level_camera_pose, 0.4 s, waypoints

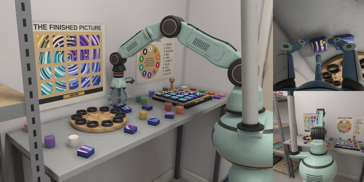R -93 415 1326, 1 100 -1, -1 -1 -100, 60, tips 0 -38 146, 33 19 147, -33 19 146. Base. Camera 1297, 1 25 97, 100 -2 0
R477604581501600499499499400060t500500500i500500500m500500500 B500500500

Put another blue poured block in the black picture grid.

R477605581501600500499500400034t500509499i488493498m511494498
